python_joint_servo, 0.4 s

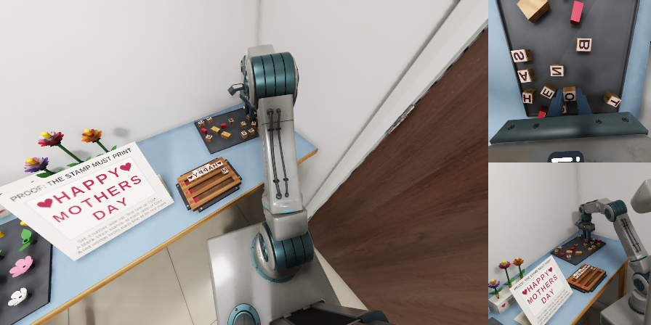R joints 3 35 -9 78 6 68 -117, 636 -88 43, 0 1 -100, 97 24 0, 23. Torso joints 326. Camera -4 129 530, 59 -18 -79, -28 -96 0
arm.servo_j([0.057, 0.607, -0.154, 1.366, 0.103, 1.181, -2.039])
arm.gripper.move(0.023)
torso.move(0.326)

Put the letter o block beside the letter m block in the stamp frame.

arm.servo_j([0.005, 0.516, -0.188, 1.424, 0.106, 1.216, -2.031])
arm.gripper.move(0.000)
